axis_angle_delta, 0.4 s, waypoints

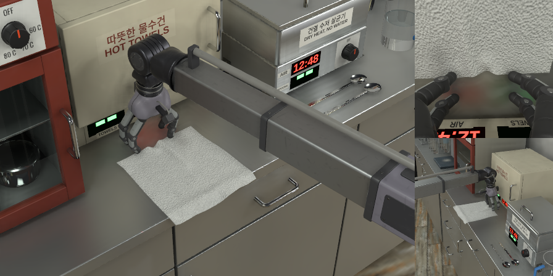R 601 756 867, 8 9 -99, -71 71 0, 75, tips 19 -47 147, 18 43 146, -18 47 147, -18 -48 146. Camera -611 442 1908, 76 11 -64, 14 -99 -1

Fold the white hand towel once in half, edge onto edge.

position: 0.6 0.5 0.0; rotation: 0.62 -0.78 0.14 1.2; gripper: 7.2; thumb: -0.1 0.2 0.0; index: 0.0 -0.1 0.1; middle: 0.0 0.0 0.0; ring: 0.0 0.0 0.1
